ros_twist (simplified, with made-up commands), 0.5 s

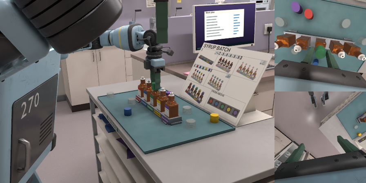R 426 -75 400, 0 0 -100, 0 100 0, 110. L 394 471 125, 1 0 -100, 39 -92 0, 40. Base. Camera 425 -631 457, -10 95 -31, 100 9 -5

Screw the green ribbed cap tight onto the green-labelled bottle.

right_twist: {linear: {x: 0.000, y: 0.000, z: 0.000}, angular: {x: 0.00, y: 0.00, z: 0.00}}
right_gripper: {position: 0.110}
left_twist: {linear: {x: 0.000, y: 0.000, z: 0.000}, angular: {x: 0.00, y: 0.00, z: -0.02}}
left_gripper: {position: 0.020}
cmd_vel: {linear: {x: 0.000, y: 0.000}, angular: {z: 0.000}}
